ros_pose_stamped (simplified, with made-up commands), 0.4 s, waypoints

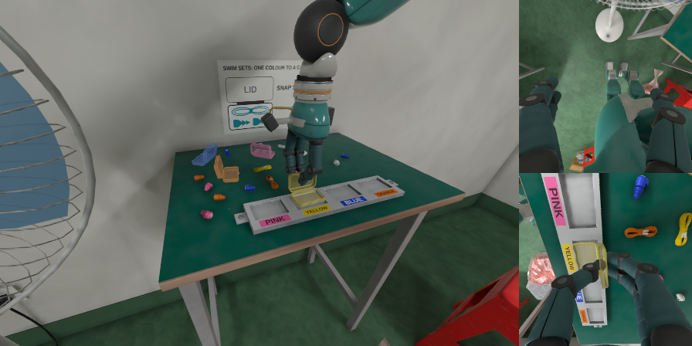R 340 -351 47, 0 0 -100, 90 -44 0, 0, tips 0 -8 145, 12 7 147, -12 7 147. L 259 169 317, 0 0 -100, 0 -100 0, 126, tips 0 75 145, 12 -74 147, -12 -74 147. Base. Head -45 31. Camera 172 -64 248, 61 -61 -51, -71 -71 0
right_pose: {position: {x: 0.3398, y: -0.3512, z: 0.0467}, orientation: {x: -0.848, y: -0.530, z: 0.000, w: 0.002}}
right_gripper: {position: 0.0000}
right_thumb: {thumb_x: 0.0000, thumb_y: -0.0077, thumb_z: 0.1453}
right_index: {index_x: 0.0115, index_y: 0.0069, index_z: 0.1466}
right_middle: {middle_x: -0.0115, middle_y: 0.0070, middle_z: 0.1465}
left_pose: {position: {x: 0.2588, y: 0.1694, z: 0.3171}, orientation: {x: 1.000, y: 0.002, z: -0.002, w: 0.000}}
left_gripper: {position: 0.1261}
left_thumb: {thumb_x: 0.0000, thumb_y: 0.0751, thumb_z: 0.1454}
left_index: {index_x: 0.0115, index_y: -0.0741, index_z: 0.1465}
left_middle: {middle_x: -0.0115, middle_y: -0.0741, middle_z: 0.1465}
base: {forward: 0.0000, left: 0.0000, turn_left: 0.000}
head: {pan: -0.786, tilt: 0.540}

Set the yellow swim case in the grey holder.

right_pose: {position: {x: 0.3397, y: -0.3513, z: 0.0434}, orientation: {x: -0.848, y: -0.530, z: 0.000, w: 0.002}}
right_thumb: {thumb_x: 0.0000, thumb_y: -0.0037, thumb_z: 0.1433}
right_index: {index_x: 0.0115, index_y: 0.0034, index_z: 0.1451}
right_middle: {middle_x: -0.0115, middle_y: 0.0035, middle_z: 0.1450}
left_pose: {position: {x: 0.2587, y: 0.1694, z: 0.3171}, orientation: {x: 1.000, y: 0.002, z: -0.002, w: 0.000}}
base: {forward: -0.0001, left: 0.0000, turn_left: 0.000}
